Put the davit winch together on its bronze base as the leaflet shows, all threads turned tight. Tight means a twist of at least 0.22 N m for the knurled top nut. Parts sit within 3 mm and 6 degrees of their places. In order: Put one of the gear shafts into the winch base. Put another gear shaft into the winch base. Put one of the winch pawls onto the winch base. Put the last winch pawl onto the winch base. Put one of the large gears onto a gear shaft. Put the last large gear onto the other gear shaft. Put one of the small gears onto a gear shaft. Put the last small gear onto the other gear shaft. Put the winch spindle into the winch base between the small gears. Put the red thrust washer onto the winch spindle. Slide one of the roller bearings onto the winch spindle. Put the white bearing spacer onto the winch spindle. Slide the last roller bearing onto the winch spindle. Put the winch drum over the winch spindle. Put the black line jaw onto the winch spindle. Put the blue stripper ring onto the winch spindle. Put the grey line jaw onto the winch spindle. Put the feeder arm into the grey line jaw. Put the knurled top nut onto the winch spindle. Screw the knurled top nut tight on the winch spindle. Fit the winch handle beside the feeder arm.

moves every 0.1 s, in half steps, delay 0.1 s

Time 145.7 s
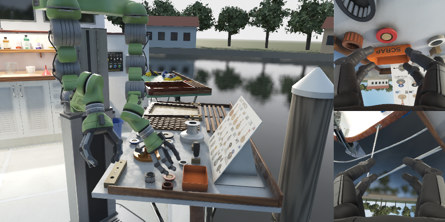C517 R450592426523584450587505549054t518465646i518535647m482535647r482465647e401568520 L506620477564576487522498597060t518538646i518462647m482462646r482538646e460563562

R474510420490530486500
R484516446494520491500
R493520474495512495500
R497514493
hold
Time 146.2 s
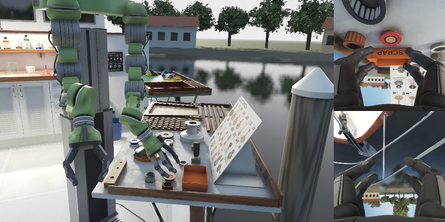C517 R445596411519579442595500531054t518465646i518535647m482535647r482465647e401569515 L506621477564575486520500598060t518538646i518462647m482462646r482538646e460563562

R501498504
hold
hold
hold
L502500502
R501498504
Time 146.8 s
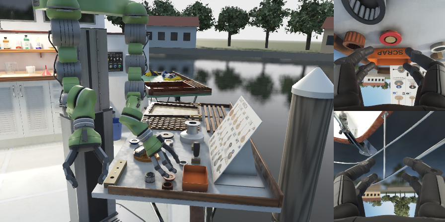C517 R445597411519579441595500531054t518465646i518535647m482535647r482465647e401569515 L506621477564575486521500598060t518538646i518462647m482462646r482538646e460563562

hold
hold
L501498504
hold
L501506504t500498500i500503500m500503500r500497500
L501522504t500493500i500511499m500511499r500489499
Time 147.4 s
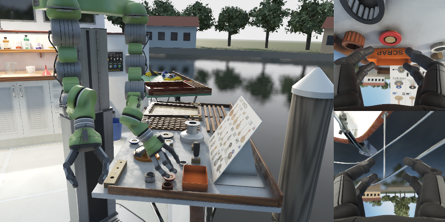C517 R445597411519579441595500531054t518465646i518535647m482535647r482465647e401569515 L506621477564575486521500598060t518538646i518462647m482462646r482538646e460563562

L501532504t500498500i500504500m500504500r500496500
L501528504t500501500i500499500m500499500r500501500
L499518504
L499508504
L500500502500500500500
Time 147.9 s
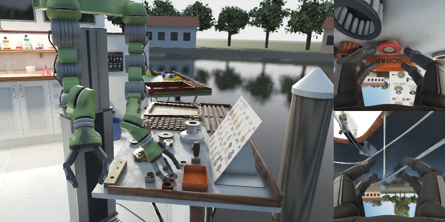C517 R445597411519579441595500531054t518465646i518535647m482535647r482465647e401569515 L507628477564575487520500598055t518536646i518465647m482465646r482535646e460563561

hold
Lt500495500i500506500m500505500r500494500
Lt500489500i500511500m500511500r500489500
Lt500488500i500512500m500512500r500488500
Lt500499500i500503500m500503500r500497500
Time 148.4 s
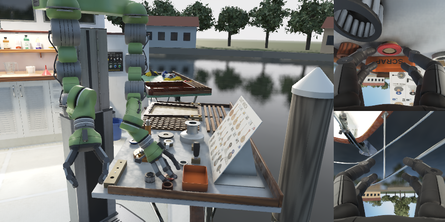C517 R445597411519579441595500531054t518465646i518535647m482535647r482465647e401569515 L507628477564575487520500598044t518530646i518470647m482470646r482529646e460563561

Lt500495498i500511497m500507498r500493498
Lt500489496i500519494m500514495r500486495
L499482504t500485496i500522493m500518494r500482494
L499448506t500485496i500522493
L492422521t500481495i500526492m500510497r500489497
